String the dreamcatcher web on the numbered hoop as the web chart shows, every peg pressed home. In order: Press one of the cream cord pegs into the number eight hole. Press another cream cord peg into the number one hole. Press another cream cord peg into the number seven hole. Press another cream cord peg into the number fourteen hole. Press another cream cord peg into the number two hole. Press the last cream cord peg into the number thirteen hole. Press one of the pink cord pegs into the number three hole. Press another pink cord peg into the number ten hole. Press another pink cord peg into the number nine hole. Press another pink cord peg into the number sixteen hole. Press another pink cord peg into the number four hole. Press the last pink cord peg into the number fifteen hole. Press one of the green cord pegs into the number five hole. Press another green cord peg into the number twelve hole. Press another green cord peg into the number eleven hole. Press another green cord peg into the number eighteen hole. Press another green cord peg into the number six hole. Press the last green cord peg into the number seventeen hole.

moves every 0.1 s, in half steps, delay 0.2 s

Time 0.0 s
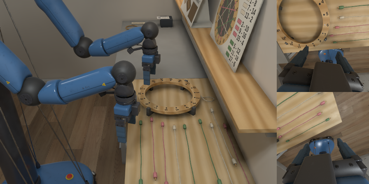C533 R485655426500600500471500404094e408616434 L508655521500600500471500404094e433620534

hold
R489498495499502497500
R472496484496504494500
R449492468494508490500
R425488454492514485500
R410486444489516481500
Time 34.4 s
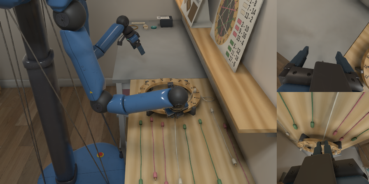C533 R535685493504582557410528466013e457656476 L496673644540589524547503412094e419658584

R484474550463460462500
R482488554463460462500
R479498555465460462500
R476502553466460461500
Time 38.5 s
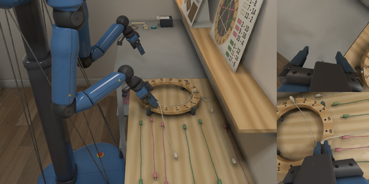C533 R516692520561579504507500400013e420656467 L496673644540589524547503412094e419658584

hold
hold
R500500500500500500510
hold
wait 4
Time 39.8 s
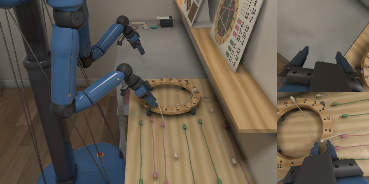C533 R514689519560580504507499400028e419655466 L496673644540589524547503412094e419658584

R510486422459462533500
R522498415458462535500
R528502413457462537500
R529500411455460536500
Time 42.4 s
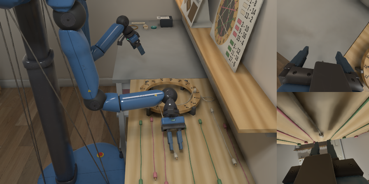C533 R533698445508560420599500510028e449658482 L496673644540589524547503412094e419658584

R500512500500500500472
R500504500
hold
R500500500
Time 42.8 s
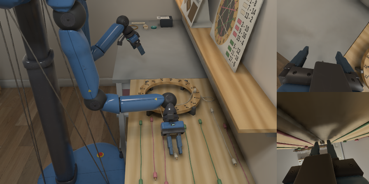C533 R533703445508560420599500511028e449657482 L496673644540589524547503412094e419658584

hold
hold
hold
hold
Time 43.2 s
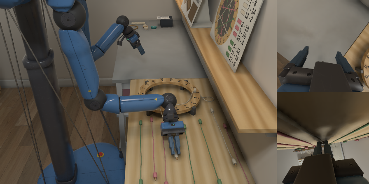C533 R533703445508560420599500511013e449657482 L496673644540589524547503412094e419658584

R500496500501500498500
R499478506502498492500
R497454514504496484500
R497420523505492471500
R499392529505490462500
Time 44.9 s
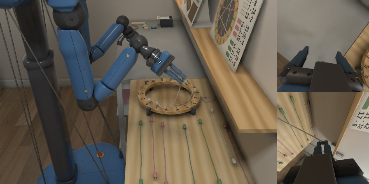C533 R542633483578552466559421516013e443658483 L496673644540588524547503412094e419658584

R515484644530456504500
R504496645527456509500
R491508643522456513500
R480520642522456518500
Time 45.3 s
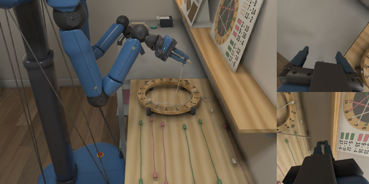C533 R548626513585553504552416514013e452657488 L496673644540589525547503412094e419658584

R471540635519458525500
R464558625514460530500
R462578611511464537500
R465596597507468544500
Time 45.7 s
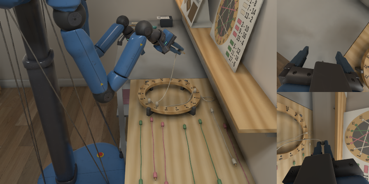C533 R545630543571559537558420517013e457655493 L496673644540589524547503412094e419658584

R468608582504472549500
R469614576504476551500
R471616572502480555500
R471614568499484560500
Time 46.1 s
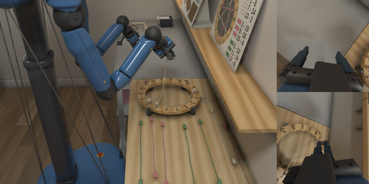C533 R538647563544572554572436527013e461654497 L496673644540589524547503412094e419658584

R473610558496488563500
R477602547495492560500
R486576529494496548500
R494546513495500533500
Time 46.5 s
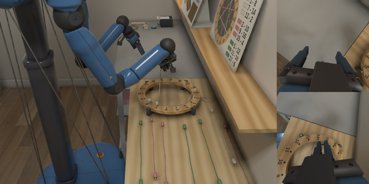C533 R532674580498581558589475538013e469649503 L496673644540588525547503412094e419658584

R498524504496500516500
R497512501
hold
hold
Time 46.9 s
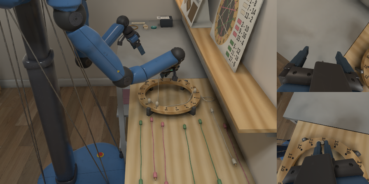C533 R530686584476580556592500540013e477644507 L496673644540589524547503412094e419658584

hold
hold
hold
R498504499
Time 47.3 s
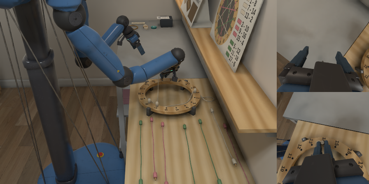C533 R530687584476580555592500540013e477644507 L496673644540589524547503412094e419658584

R498508499
R498510499
R498510499
R498512499
R498514499
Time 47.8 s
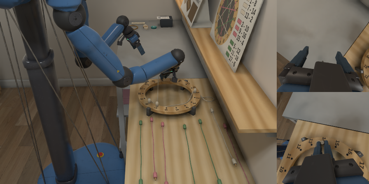C533 R529688584476580555592500540013e477645507 L496673644540589524547503412094e419658584

R498516499
R498518499
R498520499497500501500
R499522497
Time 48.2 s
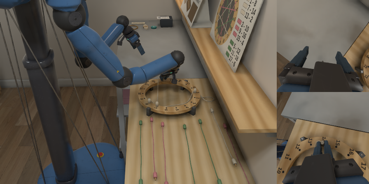C533 R529690584476579556592499540013e477645507 L496673644540588524547503412094e419658584

R499516497
hold
R498510499
R498504499
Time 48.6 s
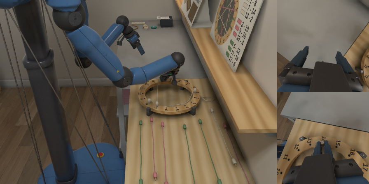C533 R529691584476579556591499540013e477645507 L496673644540588524547503412094e419658584

hold
hold
hold
hold
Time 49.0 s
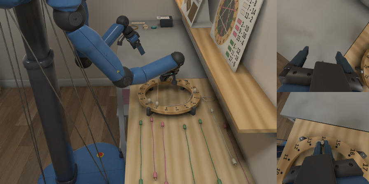C533 R529691584476579556592500540013e477645507 L496673644540589524547503412094e419658584

hold
R500500500500500500500
hold
hold
hold
R500500500500500500510
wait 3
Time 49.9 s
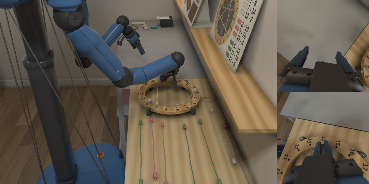C533 R529691584476579556592500540013e477645507 L496673644540589524547503412094e419658584

hold
hold
R502494496501502498513
R510478485504506491500
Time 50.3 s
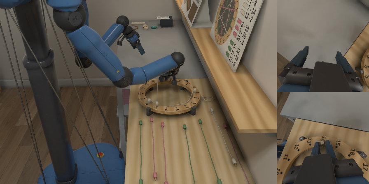C533 R529692584476579556592500540023e477645507 L496673644540589524547503412094e419658584

R517466475508516493500
R525462468509536504500
R531462464508554515500
R536468464508558524500
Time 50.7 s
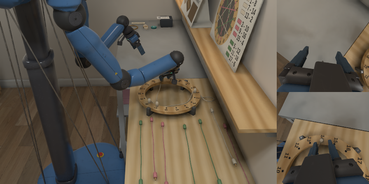C533 R531688582481579558593495537036e474647504 L496673645540589524547503412094e419658584

R537476467507558530500
R539482466508556533500
R540486464508554533500
R538490463509554536500
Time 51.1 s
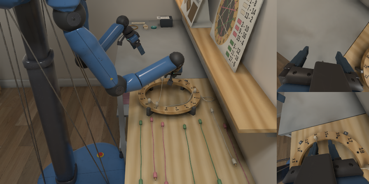C533 R538681574496574568600507499036e470650498 L496673644540588524547503412094e419658584

R538492465511554537500
R540494464510552538500
R540494464510552538500
R538496463512552539500
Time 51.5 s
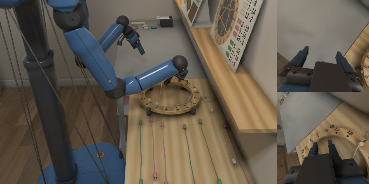C533 R547678565508568573582537456036e469651494 L496673644540589524547503412094e419658584

R538498463514550538500
R538498463514548538500
R538496463515548541500
R538498463515548541500
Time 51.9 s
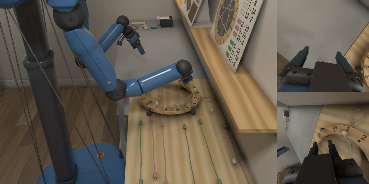C533 R555677558515565574550559437036e470651491 L496673644540589524547503412094e419658584

R539500462516548539500
R539500462518548540500
R538500463520548541500
R538502463520546541500
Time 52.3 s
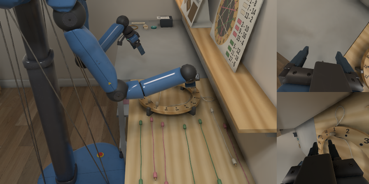C533 R564677548524562575500577436036e472651488 L496673644540589524547503412094e419658584

R536504464521544542500
R536506464521544542500
R536510464521544544500
R536512464521544544500
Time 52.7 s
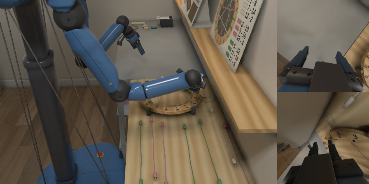C533 R573677540532559575455578457036e475650486 L496673644540589524547503412094e419658584

R536514464522544545500
R532518467522542545500
R530522468522540545500
R528526471521540546500
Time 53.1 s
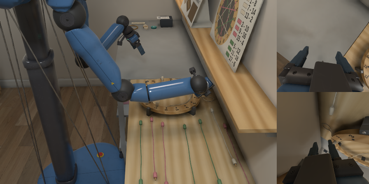C533 R581680532537557573422562491036e479648484 L496673644540589524547503412094e419658584

R524530474521540546500
R522532478521538546500
R516534481518532545500
R510532489512524535500
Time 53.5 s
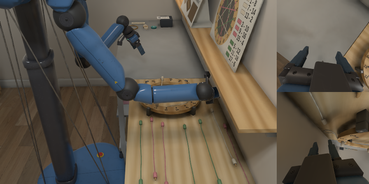C533 R586685526539558572409534522036e484645482 L496673644540589524547503412094e419658584

R503526495506514523500
R499512497504506511500
R498502499501502503500
hold
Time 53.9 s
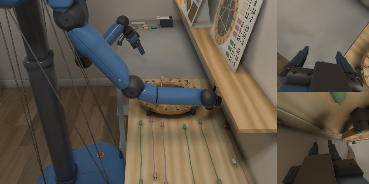C533 R589693523536560571410501544036e489642481 L496673644540589524547503412094e419658584

hold
hold
R498520499500490500497
R494540499500482500497
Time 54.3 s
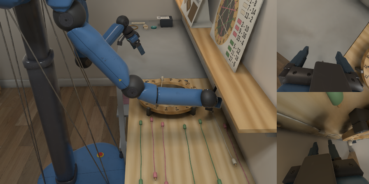C533 R589693523536560571411500545036e489642481 L496673644540589524547503412094e419658584

R494542499500488500500
R496534498498494499500
R498520499498498499500
R498510499500500500467
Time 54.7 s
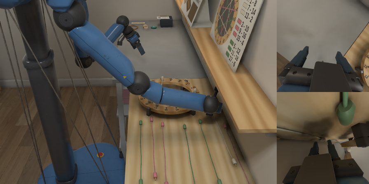C533 R588701523530560574407500537033e495637480 L496673644540589524547503412094e419658584

hold
hold
R500502500
R500498500499500497500
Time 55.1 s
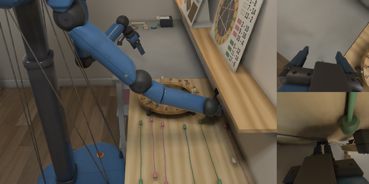C533 R588703523530560574407500537013e497635480 L496673644540589524547503412094e419658584

R502482501496496485500
R502466501492492471500
R499458502480484459500
R495460502470476452500
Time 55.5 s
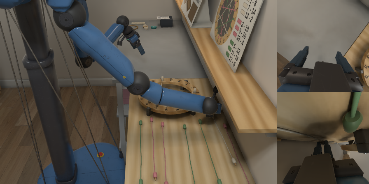C533 R588700522533560573407508535013e495637480 L496673644540589524547503412094e419658584

R491460504465470449500
R488462505462470452500
R485462508461470454500
R481464511460468455500
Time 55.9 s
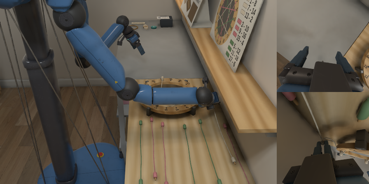C533 R587692523541563566412547511013e484645482 L496673644540589524547503412094e419658584

R478468513459468457500
R472472515456468458500
R466476519454466462500
R462482521453466463500
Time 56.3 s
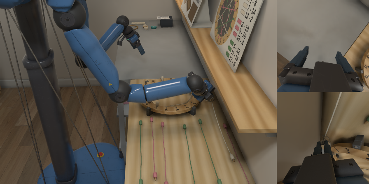C533 R582684526549567555434570472013e475650484 L496673644540589524547503412094e419658584

R462488523453466465500
R460494522453464470500
R457498523452462471500
R457500523451462473500
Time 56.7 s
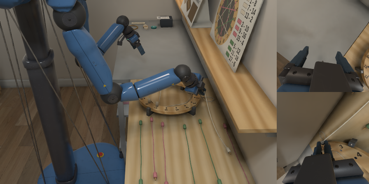C533 R574681530555572543466566433013e466653487 L496673644540589524547503412094e419658584

R460500527450462475500
R468502529449462477500
R494510521445464479500
R516518513446470487500
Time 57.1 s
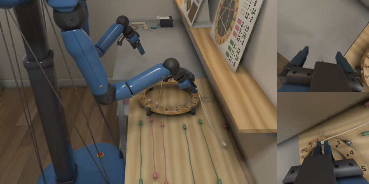C533 R566681535558575533496543410013e459655489 L496673644540589524547503412094e419658584

R518524504458478495500
R507524499473486500500
R501516498487494500500
R498508499
